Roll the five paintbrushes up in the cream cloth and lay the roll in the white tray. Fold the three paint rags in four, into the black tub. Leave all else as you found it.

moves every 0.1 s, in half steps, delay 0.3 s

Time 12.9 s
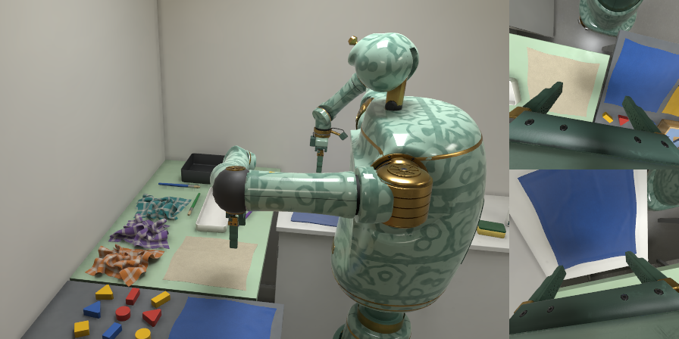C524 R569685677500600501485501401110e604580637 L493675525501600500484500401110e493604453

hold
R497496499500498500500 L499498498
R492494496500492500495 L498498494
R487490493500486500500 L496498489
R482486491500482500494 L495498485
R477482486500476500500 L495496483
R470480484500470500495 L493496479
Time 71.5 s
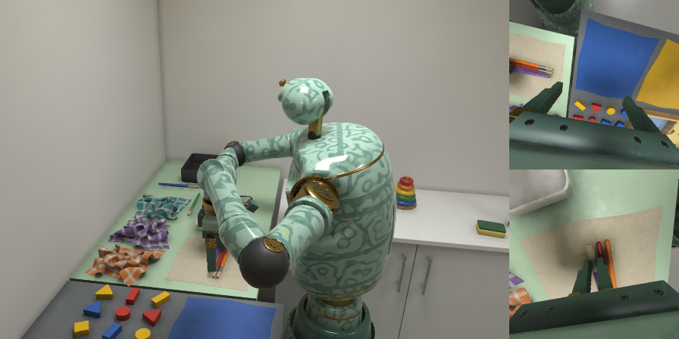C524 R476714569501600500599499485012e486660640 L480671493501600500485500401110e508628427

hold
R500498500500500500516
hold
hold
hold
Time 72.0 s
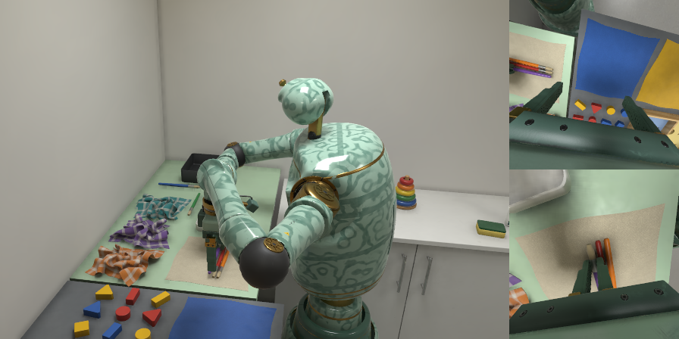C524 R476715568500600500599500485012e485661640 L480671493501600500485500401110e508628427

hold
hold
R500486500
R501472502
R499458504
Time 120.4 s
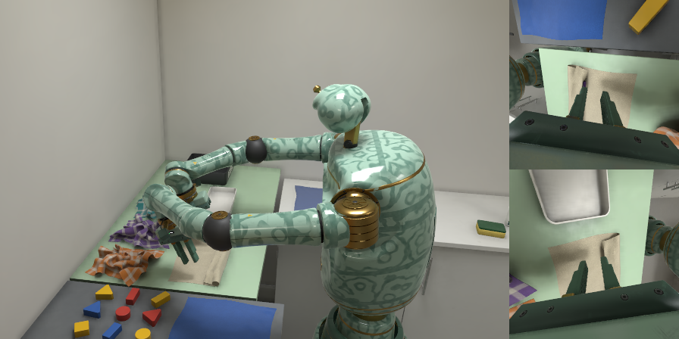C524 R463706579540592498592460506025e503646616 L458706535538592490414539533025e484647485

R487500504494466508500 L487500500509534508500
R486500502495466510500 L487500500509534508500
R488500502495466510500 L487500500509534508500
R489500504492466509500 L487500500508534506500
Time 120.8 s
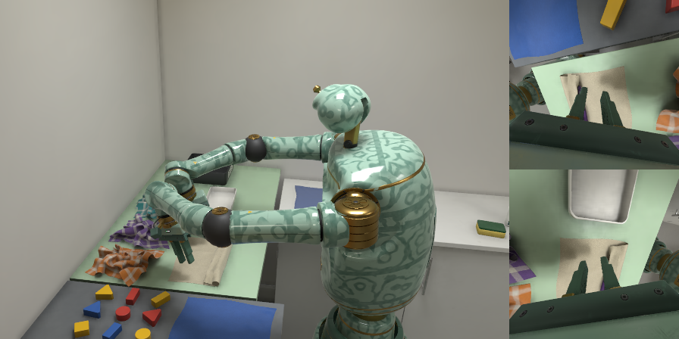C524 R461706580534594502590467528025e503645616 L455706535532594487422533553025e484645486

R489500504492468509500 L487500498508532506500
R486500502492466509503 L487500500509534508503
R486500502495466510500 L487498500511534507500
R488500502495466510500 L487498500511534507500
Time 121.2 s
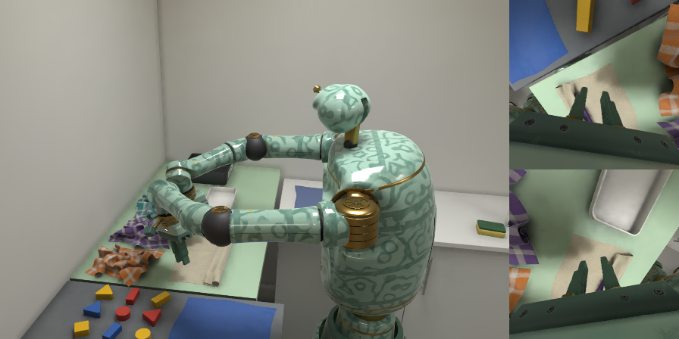C524 R458707581527596505582474551025e503644616 L452707535524596487437526573025e484644486

R488500502492466509500 L486500502509534508500
R488498502492466509500 L486500502509534508500
R486498502492466509500 L487500500508534506500
R486500502495466510500 L487498500508534506500
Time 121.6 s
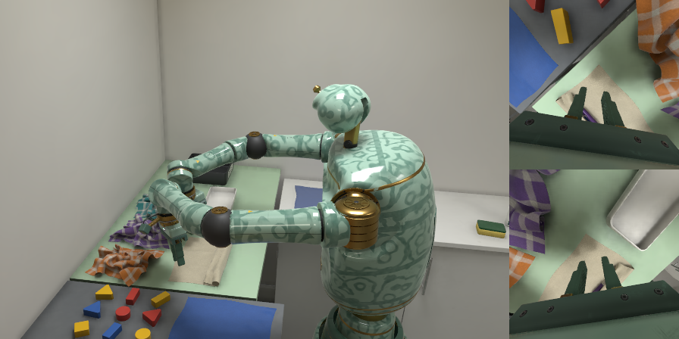C524 R455707581519598507568482571028e503643618 L449707535516598489456517588028e484643483

R488500502495466510500 L488500502509534508500
R488498502492468509500 L488500502509534508500
R487498500492466509500 L488500502509534508500
R487500500494468508500 L488498502508532506500
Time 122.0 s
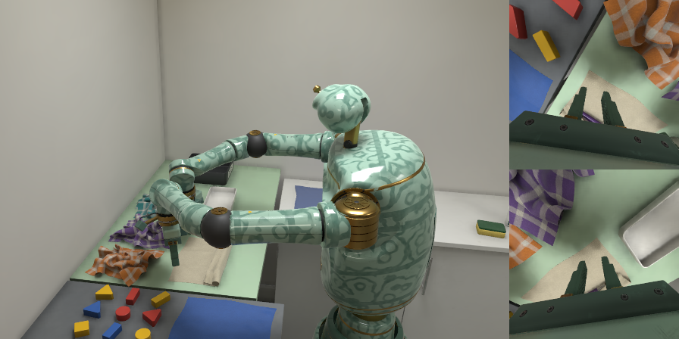C524 R451707582510599506547490588028e504642621 L446707535508599492481509598028e484643481

R490500501494470508500 L490498501508528506500
R490500501494476508500 L490500501508524504500
R494498500495482506500 L494500502505518503500
R496498501497488503500 L496500501503514503500
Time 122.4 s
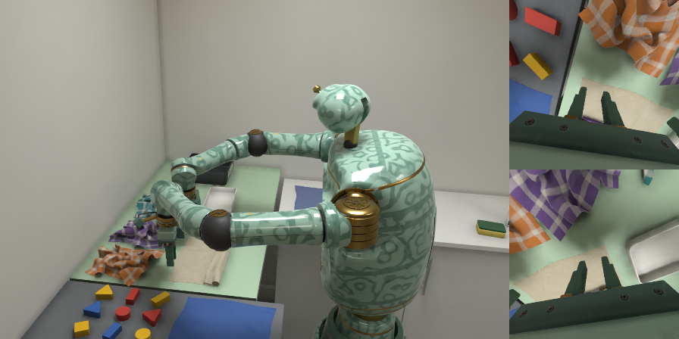C524 R449707582504600503528496596028e504642622 L443707536503600496502504600028e484643479

R498498501499494503500
hold
R502500499 L502498499
hold
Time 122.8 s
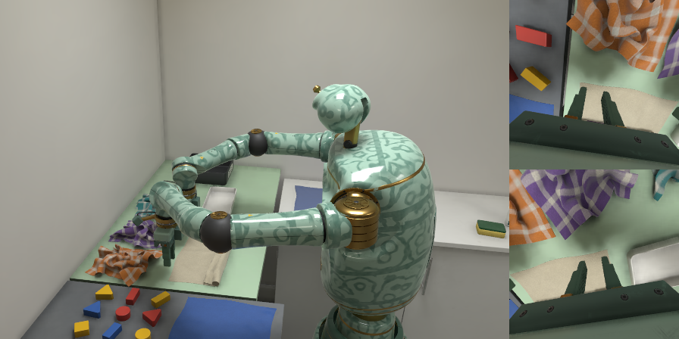C524 R447707582500600500516500599028e505643624 L442707536500600500515500599028e484643477

hold
R502502499 L503502501
R501508497500500500503 L503508501500500500503
R499514498 L501514502
R499520498 L501518502
R501526497500498500500 L503524503
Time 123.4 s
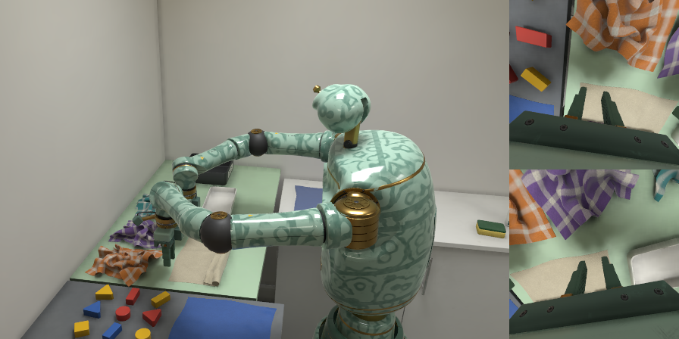C524 R448707582500600500516500599028e505643625 L442707536500600500515500599028e484643477

R501528496 L503528503e504524505
R499526496e501522489 L503526501e501524504
R501522496 L501520502
R501516497 L501516502
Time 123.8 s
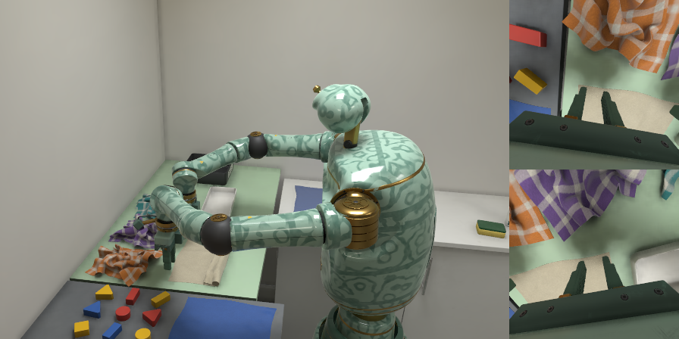C524 R447712582500600500515500599031e505645624 L442711537500600500515500599028e484646478

R500510500 L503510501
R500504500
hold
hold
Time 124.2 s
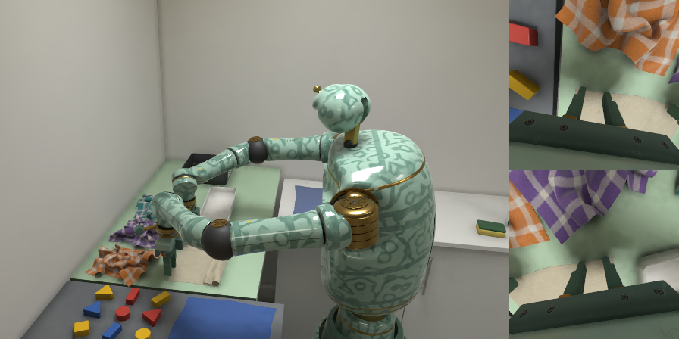C524 R447717581500600500515500599031e505649622 L442716537500600500515500599031e485649479

hold
R502500499 L500500500
R502502499 L500502500
R500504500
R500506500 L502502499
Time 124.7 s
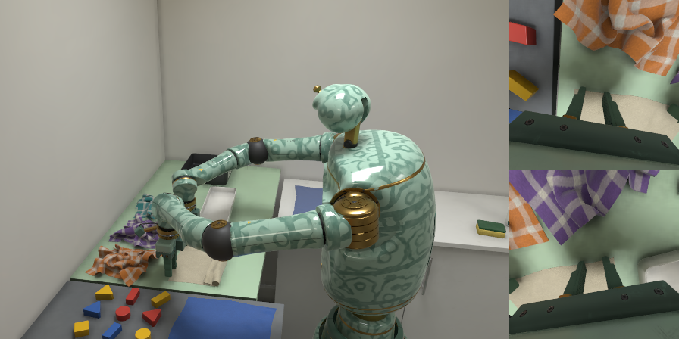C524 R447718581500600500515500599031e505649622 L442717537500600500515500599031e485650479

R502506499 L502502499
R502506499 L500504500
L500504500
L500504500
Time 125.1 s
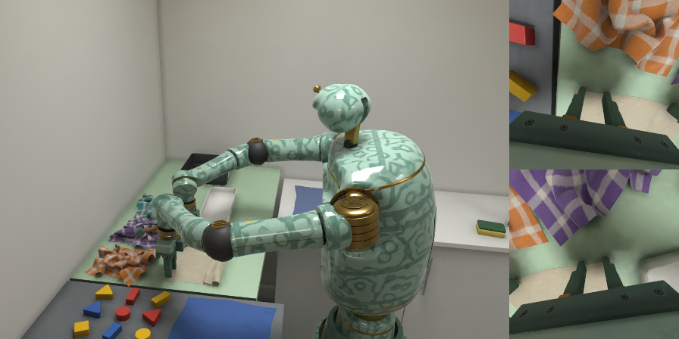C524 R447718581500600500515500599031e505650622 L442718537500600500515500599031e485650479

L500504500
L500504500
L500502500500500500497
L500502500500500500490
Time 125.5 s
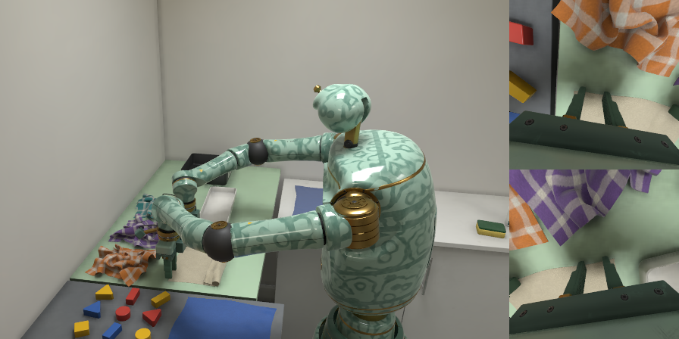C524 R447718581500600500515500599031e505650622 L442719537500600500515500599031e485651479

hold
L502502499500500500509
hold
hold
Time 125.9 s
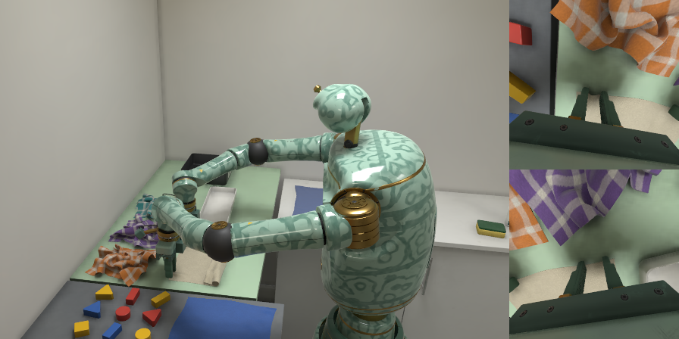C524 R447718581500600500515500599031e505650622 L442719537500600500515500599022e485651479

hold
hold
L500504500
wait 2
R502504499501500497494 L500504500500500500495
R502506499
R501506496500500500490 L501504502498500501492
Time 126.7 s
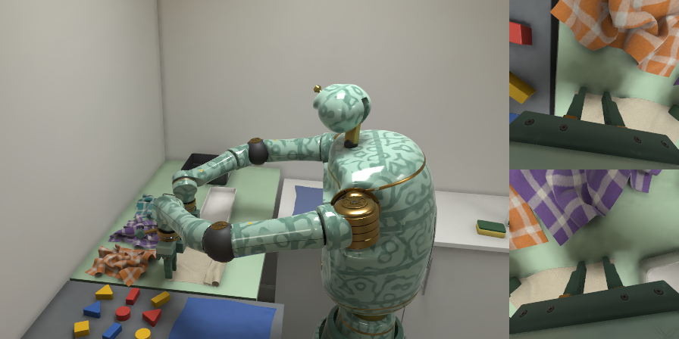C524 R447718581500600500515500599031e505650622 L442719537500600500515500599030e485651479

R500506494500500500490 L502506506
R500506494500500500490 L502504506500500500495
R500506494500500500490 L502504506
R500506494500500500492 L501506504499500498496
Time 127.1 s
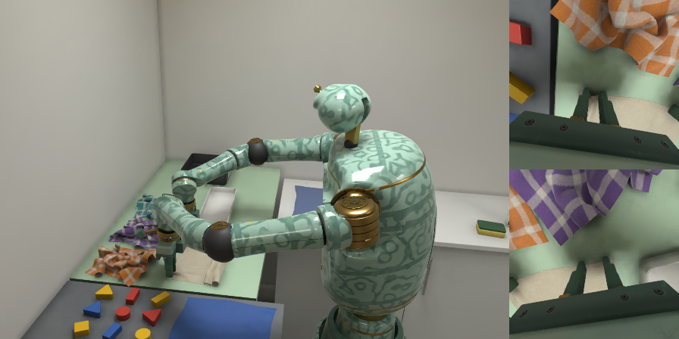C524 R447718580500600500515500599027e505650621 L442719537500600500515500599017e485651479

R501506496500500500497 L502506506
R501506496 L502504506500500500495
R500506494 L502504506
R500506492 L502506506
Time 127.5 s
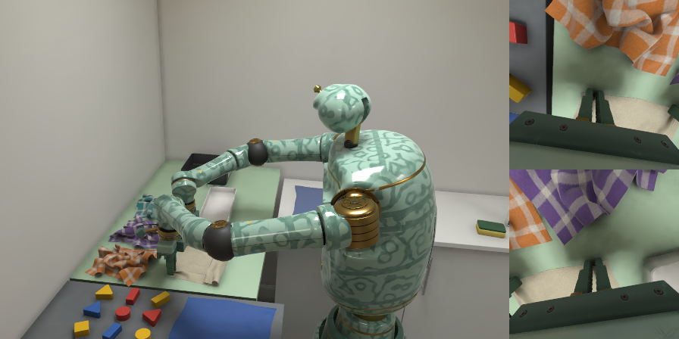C524 R447718579500600500515500599008e504650620 L443719539500600500515500599008e485651481

R500506494
L501504502
hold
hold
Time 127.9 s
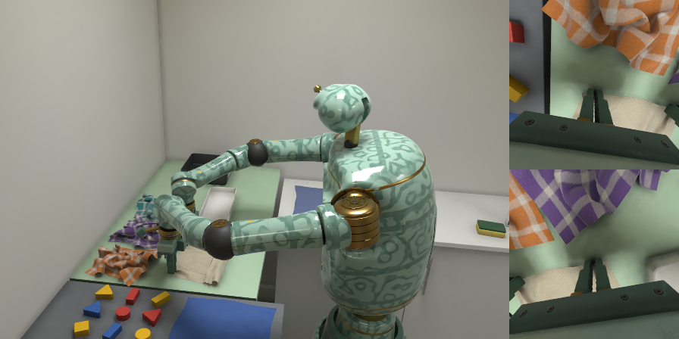C524 R447718578500600500515500599008e504650619 L443719540500600500515500599005e485651482

L501506502
hold
L500504500
hold
hold
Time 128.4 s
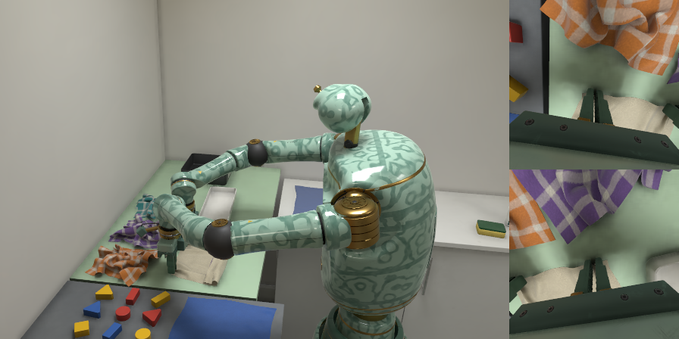C524 R447718578500600500515500599008e504650619 L443719540500600500515500599005e485651482

R502504499 L500502500
R502502499 L500500500
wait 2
R504496499 L504494499
R506490498501500502500 L506488498501498502500
R506482500501500504500 L508480498499500504500
R508476500501500504500 L510474499499500504500
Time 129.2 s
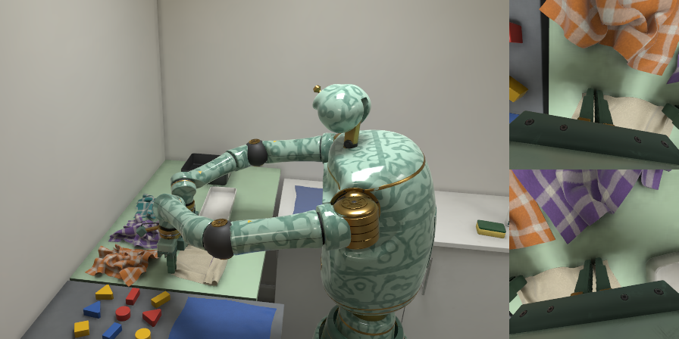C524 R447718578500600500515500599008e504650619 L443719540500600500515500599005e485651482

R512470498502500506500 L512468498501500504500
R516466497502500506500 L514464498502500506500
R518464498500500508500 L518462497502500508500
R520464498500500508500 L522464497501500510500
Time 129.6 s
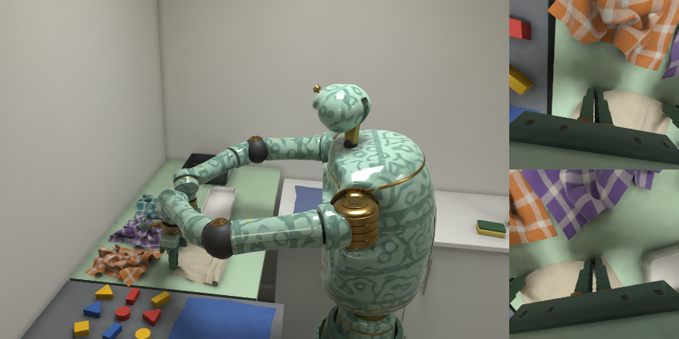C524 R448714577497600501515500599008e505647622 L445714540497600500514501599005e484648478

R524468497501500510500 L524466497501500510500
R524468497502500512500 L526468496501500510500
R526468496502500512500 L526470496502500512500
R528468495502500512500 L528470495502500514500
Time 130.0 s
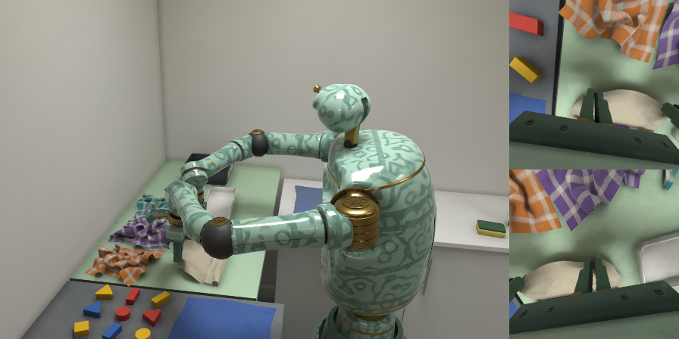C524 R452707577491600501515500599008e506644627 L448707540491600501515500599005e484645474

R530472495502500512500 L530474495502500512500
R532478494504500513500 L532476494502500512500
R532480496504500513500 L534478496502500514500
R536482495502500514500 L536482495502500514500
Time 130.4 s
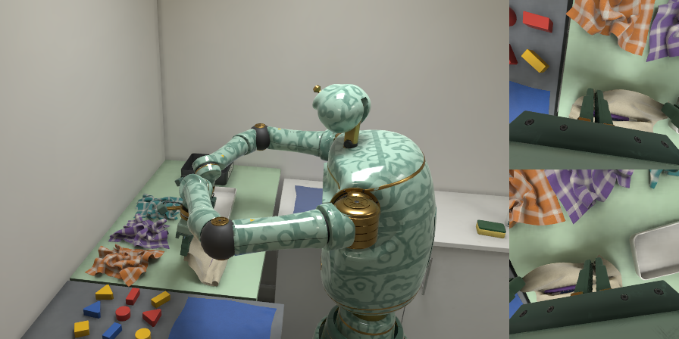C524 R457701576482598503515500599008e508640633 L453701539481598503514500599005e485642468

R536482495502500514500 L536484495502500514500
R536484495502500514500 L536484495502500514500
R536488495502500514500 L536486495502500514500
R539492496502500514500 L538490494500500515500
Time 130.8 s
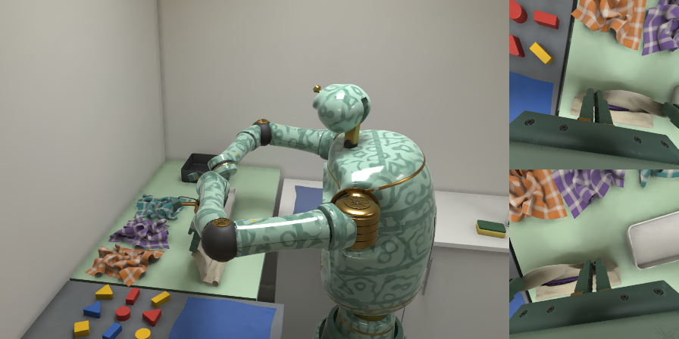C524 R464697575472596505515500599008e509638637 L460697538472596504515500599005e486640463

R540494494502500514500 L538496494501500516500
R540496494503500516500 L540498494503500516500e501488497
R538500494503500516500 L538500494502500514500e499476504
R538502494502500514500e498488494 L538500494502500514500e499470509
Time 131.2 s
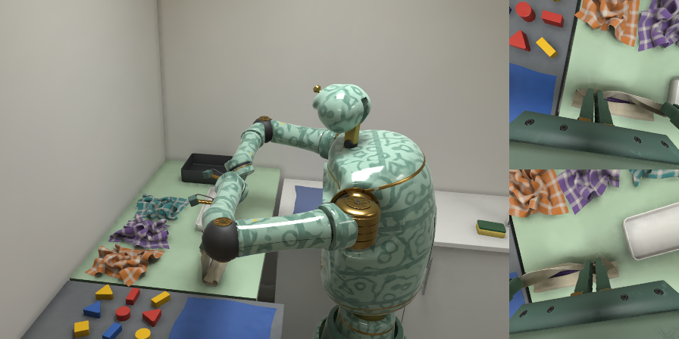C524 R472694574462592506515500599008e511636639 L468694536461592506515500599005e487638461

R536508495502500512500e496478489 L537506497502500514500e497472516
R536512493502498512500e493474483 L536512495502500512500e498474520
R534516496502500512500e491476478 L534518496501500510500e496476526
R532520496502500512500e489476472 L534520496501500510500e496474533
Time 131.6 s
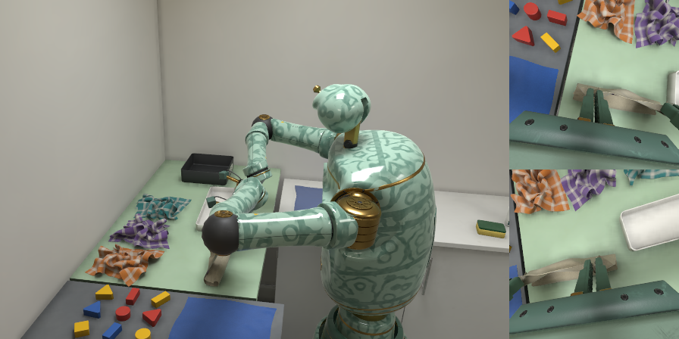C524 R480695573451587508515500599008e511632639 L477694535450586508515500599005e486632462

R532522496503500510500e487478464 L532522496502500512500e496464547
R532524494503500510500e485468452 L530524497502500512500e498444566
R528528495503500510500e485456438 L529528497500500508500e504432585
R524530497500500508500e485450427 L524530497500498506500e514430596
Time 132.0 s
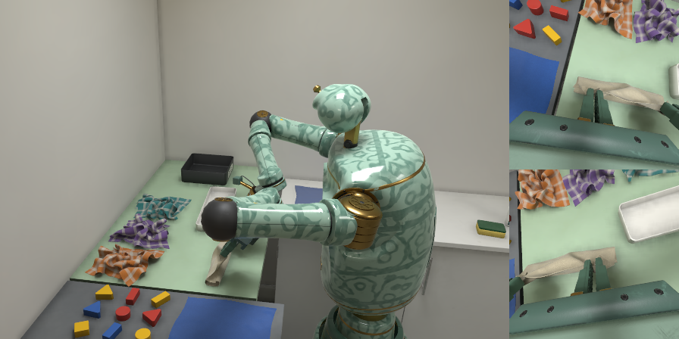C524 R486698572444582508515500599008e509629635 L483698534444582509515500599005e486628466

R520528498502500506500e489454426 L520528496502498506500e520442596
R516524499501500504500e495462430 L515522495501500504500e522454590
R513516500501500504500e498472442 L512516498499500503500e521468573
R510512499e499482458 L510512499499500503500e519478553
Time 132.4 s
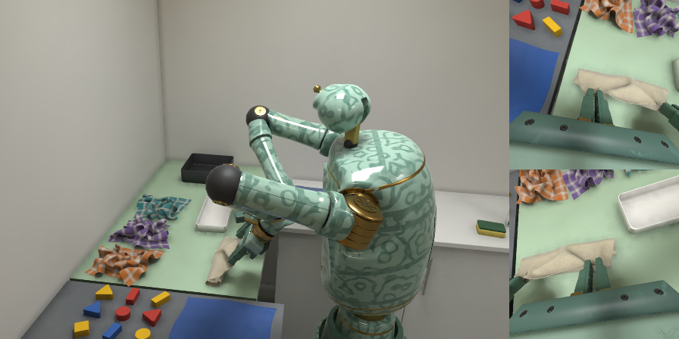C524 R492705571439578509515500599008e506621623 L488704534438578509514500599005e486616483

Re500492479 L506506498e510490531
R502502499
hold
hold
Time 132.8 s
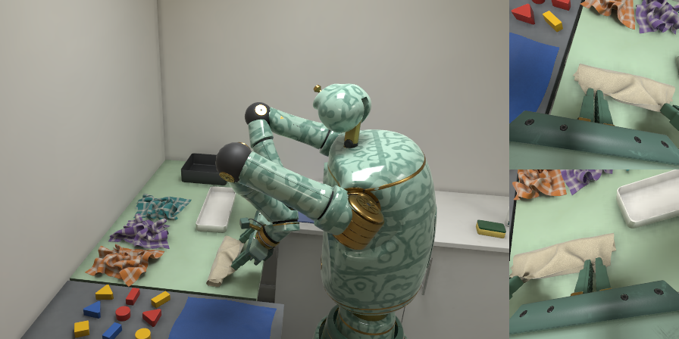C524 R494708570437577510515499599008e505614610 L490708533436576509515500599005e491608498

hold
R503500501 L502502499499500498500
R504504501499500498500 L504504499501500496500
R507508502499500496500 L506506498501500496500
R507508502498500494500 L507510496500500494500
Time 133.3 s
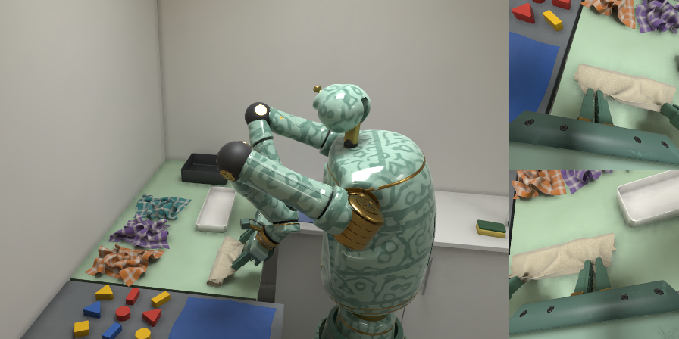C524 R494708571437577510515499599008e505614610 L490708533436576509515500599005e491608500

R509510503498500492500 L509512495500500492500
R509510501498500492500 L510510497500500492500
R507508502 L506508498498500494500
R504504501499500496500 L504506499499500496500
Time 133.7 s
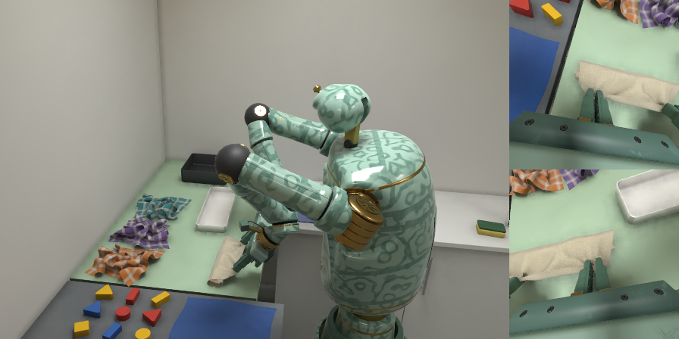C524 R495710571439579509515500599008e505615611 L491710532439579509515500599005e490609498

R504502501
hold
L502498499
hold
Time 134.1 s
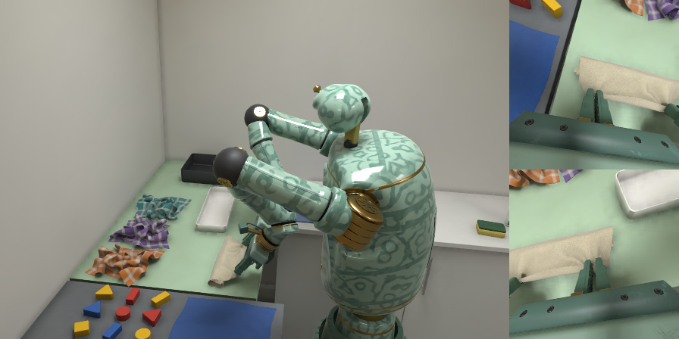C524 R496711571442581508515500599008e505617613 L492712532443581509515500599005e489610496

hold
hold
hold
R501500502500500500497 L501500497499500498510
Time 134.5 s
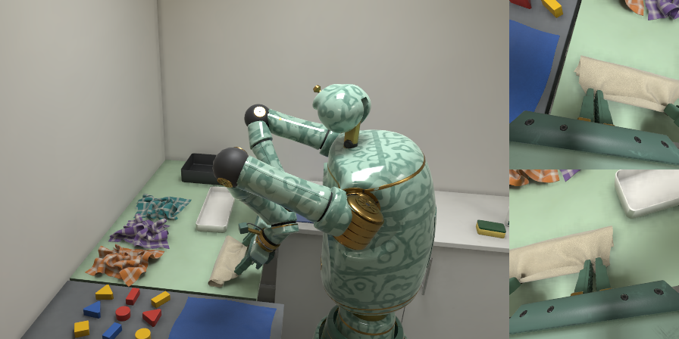C524 R497711571442581508515500599008e505617614 L493711532443581509515500599005e489610496

R503502503501500497509 L503502495499500498512
R506502506 L503502491499500498500
R507502508501500496508 L505502488499500496520
R509504508498502494500 L507504489498500494500
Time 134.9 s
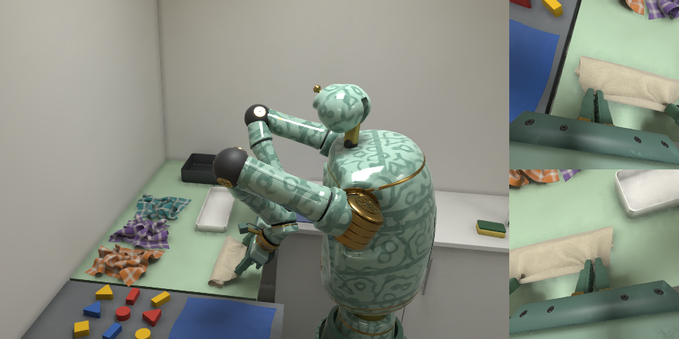C524 R497712572443581508515500599012e505617614 L493712532443582509515500599005e489610496

R509504508498502492503 L507504489500500492509
R513504507499500490500 L510504491499500490500
R514502504498498488503 L512502492498500488500
R515502502498500488500 L515502493498500488500
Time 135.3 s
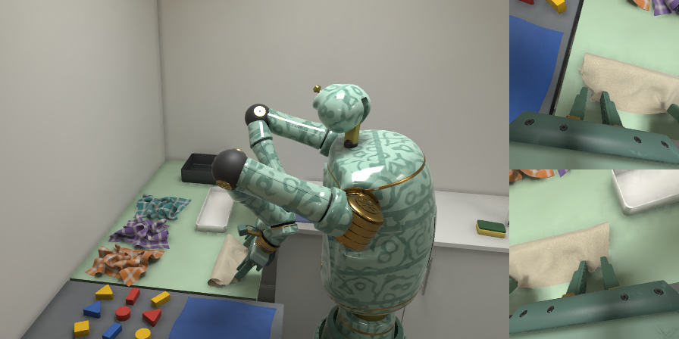C524 R498712573446584508515500599028e505617616 L494712530446584508515500599028e489611493

R514502504498500488500 L513502494498500488504e502496485
R511502503499500490500 L511502494499500490500
R509502501500500492500 L509502495500500492500
R506502500
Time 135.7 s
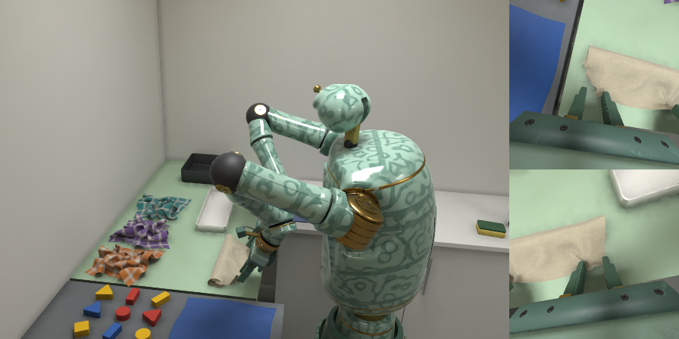C524 R501713574453588507515500599031e506618620 L496713528453588507515500599032e488611489

hold
hold
hold
hold
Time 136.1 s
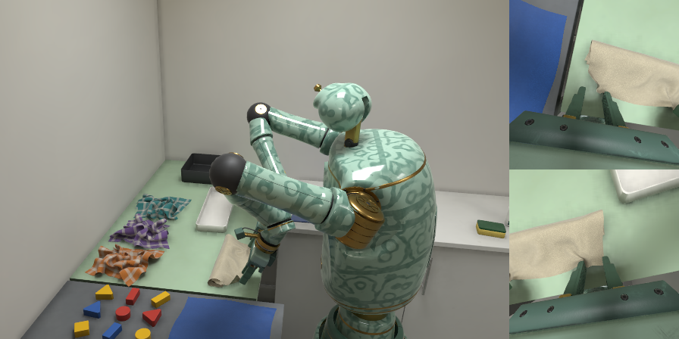C524 R502714574457590507515499599031e507618622 L497714527457590507515500599032e488610486

hold
R500490500497504499504 L499490496499500498500
R497480499496508495509 L496482493499500496500
R496470499494512494500 L491472490498500492500
R493466498491514492507e515480529 L488464487497500490500
R490464495491520490500e514482525 L482458483498500488500
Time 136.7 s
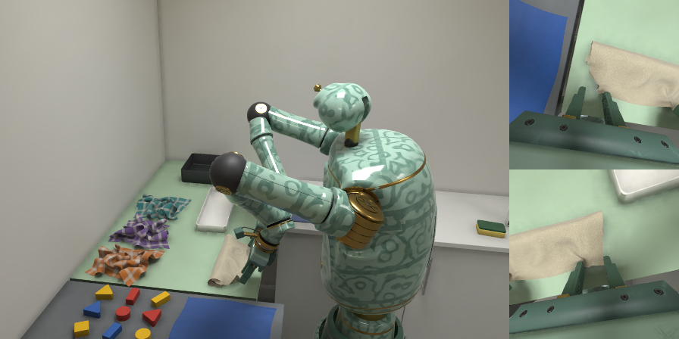C524 R502712575458590507517500599040e507618623 L497712527458591506515500599032e489610485

R487466492490526488504e512490524 L477458480498500488500
R484476488491532490500e506498511 L471464482499500490500e518486431
R483488486491536492503e497506499 L469474482500500492500e511508434
R483496485492536494500 L467480481500500494500e508518439
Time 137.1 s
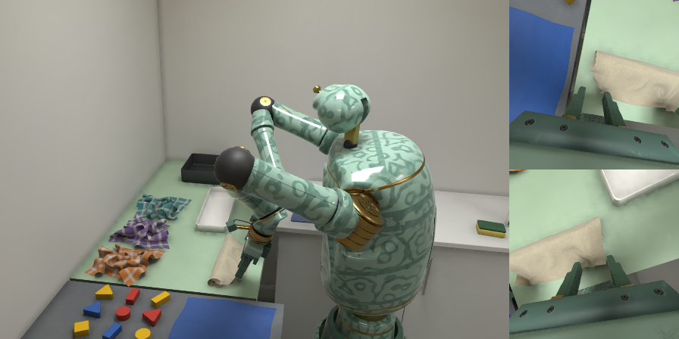C524 R500705574465593506529505596051e510614629 L494705524465593505515500599032e492603476

R483498485492536494504 L467482481498500494500e508516445
R484498484492538494500 L467480481498500494500e509520449
R484498484492538494504 L467482481498500494500e510516451
R484498482492536494500 L467482481500500494500e510518459
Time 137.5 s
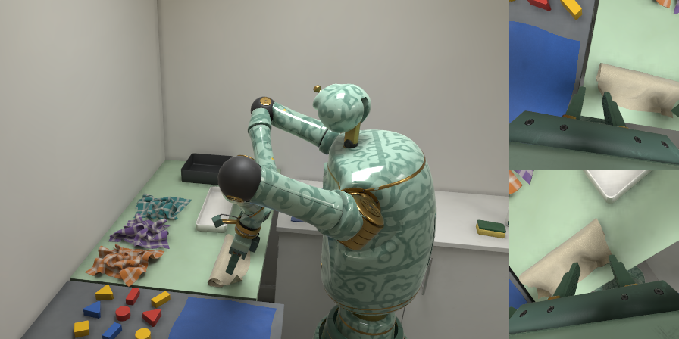C524 R496703571472596508552508585058e510615629 L487700520470595505515500599032e495602462

R484498482492536494504 L467482483500500494500e509516463
R484498482494538494500 L467480483498500494500e508512472
R484498482492538494504 L467480481498500494500
R484498482492536494500 L467482481498500494500
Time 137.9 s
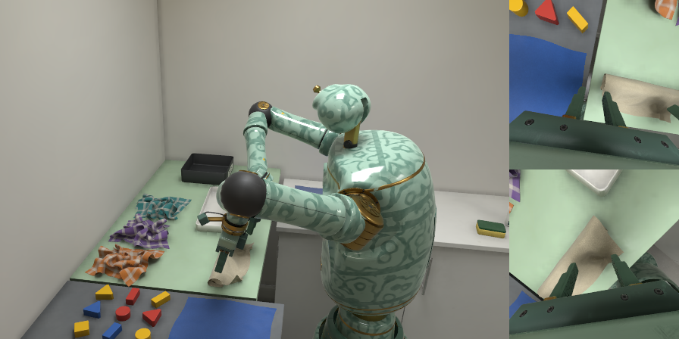C524 R493703567479597509574510567066e508618628 L479696516475597504515500599032e497605452

R484498482492536494503 L467482481498500494500
R484498482492536494500 L467480483498500494500
R484498482492536494504 L467480481500500494500
R484498482492536494500 L467480483500500494500
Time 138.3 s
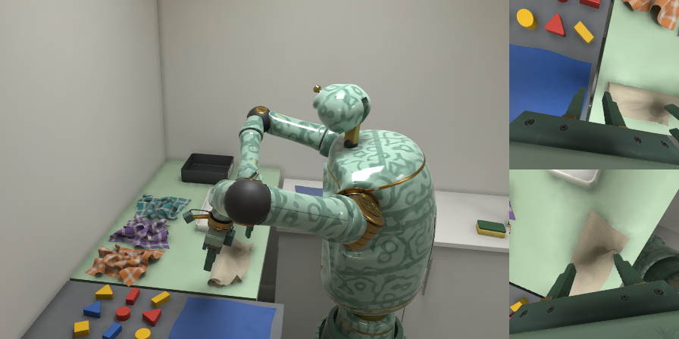C524 R489703564486599509589508544073e507622626 L472692512479598503515500599032e499607446

R483498480492538494504 L467480481498500494500
R483498480491538492500 L467480481498500492500
R484500482492536494503 L467480483498500492500
R484506484492536494500 L465482484498500494500
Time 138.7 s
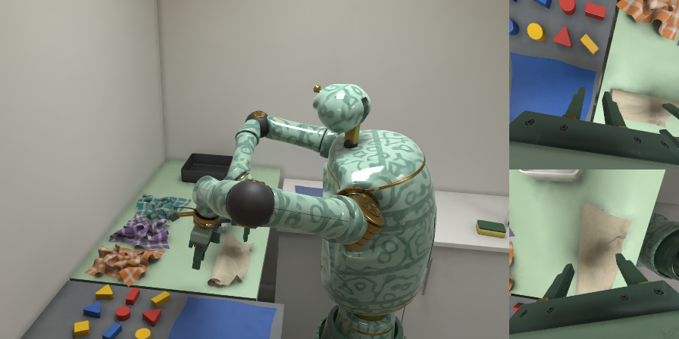C524 R486702560493600506598506518081e505626624 L465688508484599503515500599032e501607444

R487512485494532494500 L466482486499500496500
R492530488497520497500 L467484487
R495546491 L466486492
R499552496 L470488493500500500500
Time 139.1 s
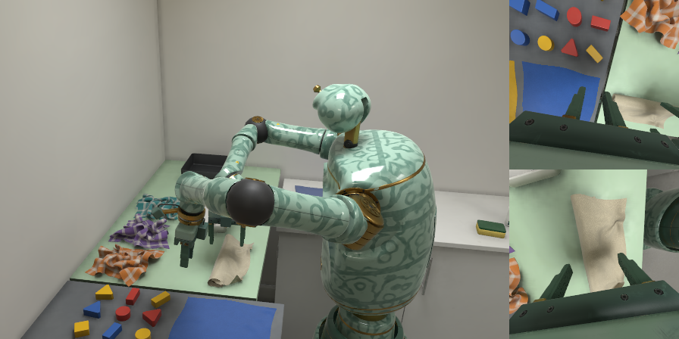C524 R482703556499600501600501491084e504630622 L458684504489599501515500599032e501606445

R500546500498500501500 L475490495
R502536499 L482492497
R502526499 L489496497
R502514499 L495498497
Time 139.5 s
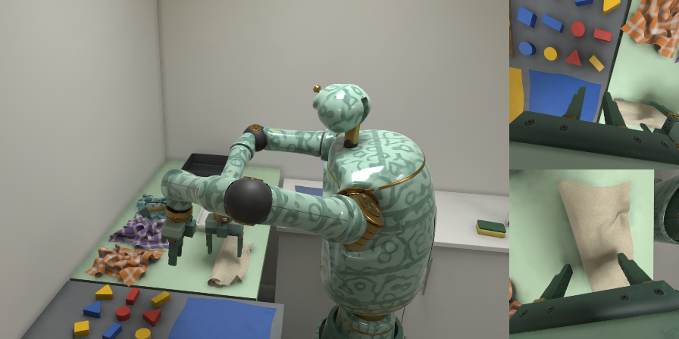C524 R481713555500600501599500485084e503637620 L451682503490600501515500599032e500606446

L497498499
hold
hold
R500498500500500500495
